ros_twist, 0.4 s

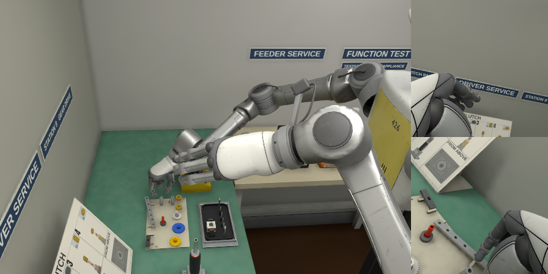R 755 -184 865, 5 2 -100, 89 46 5, 11, tips 15 31 134, 16 70 136, 7 47 80, -11 44 71. L 587 265 1394, 34 -66 -67, -90 -43 -3, 104, tips 9 10 133, 25 -112 135, 7 -113 135, -11 -113 131. Camera 600 762 1776, 0 -83 -56, -100 -2 4

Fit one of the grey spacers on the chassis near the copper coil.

right_twist: {linear: {x: -0.001, y: 0.002, z: -0.048}, angular: {x: 0.00, y: 0.00, z: 0.00}}
right_gripper: {position: 0.009}
right_thumb: {thumb_x: 0.000, thumb_y: 0.005, thumb_z: 0.000}
right_index: {index_x: 0.000, index_y: -0.004, index_z: 0.000}
right_middle: {middle_x: 0.000, middle_y: 0.000, middle_z: 0.000}
right_ring: {ring_x: 0.000, ring_y: 0.000, ring_z: 0.000}
left_twist: {linear: {x: 0.000, y: 0.000, z: 0.000}, angular: {x: 0.00, y: 0.00, z: 0.00}}
left_gripper: {position: 0.104}
left_thumb: {thumb_x: 0.000, thumb_y: 0.000, thumb_z: 0.000}
left_index: {index_x: 0.000, index_y: 0.000, index_z: 0.000}
left_middle: {middle_x: 0.000, middle_y: 0.000, middle_z: 0.000}
left_ring: {ring_x: 0.000, ring_y: 0.000, ring_z: 0.000}
